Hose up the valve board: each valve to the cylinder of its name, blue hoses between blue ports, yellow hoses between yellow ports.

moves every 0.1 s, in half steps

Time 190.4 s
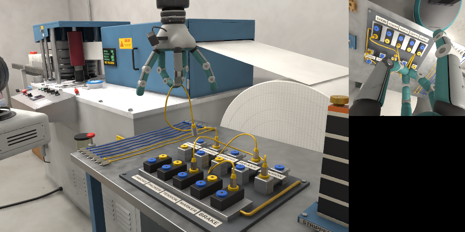C516 R501532431500600500486500599000t500493634i589471646m505504636r495504635l412471645e406433423

hold
hold
hold
hold
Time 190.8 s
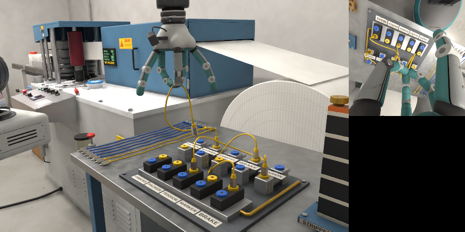C516 R501532431500600500486500599000t500493634i589471646m505504636r495504635l412471645e406433423

hold
hold
hold
hold
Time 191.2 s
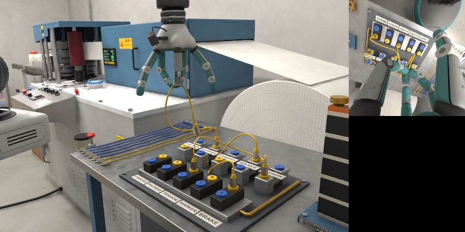C516 R501532431500600500486500599000t500493634i589471646m505504636r495504635l412471645e406433423

hold
hold
hold
hold
